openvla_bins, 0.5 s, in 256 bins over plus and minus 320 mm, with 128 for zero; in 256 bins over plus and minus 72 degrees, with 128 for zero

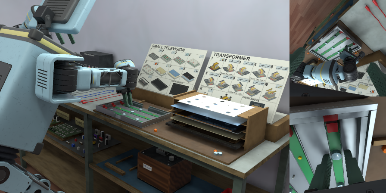R -92 42 1740, 20 97 11, 60 -21 78, 24. L -420 -298 1651, 42 91 6, 24 -18 95, 110. Base. Camera 1353, 3 -96 -28

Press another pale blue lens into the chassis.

138 121 118 128 128 128 62 128 128 128 128 128 128 255 128 128 128
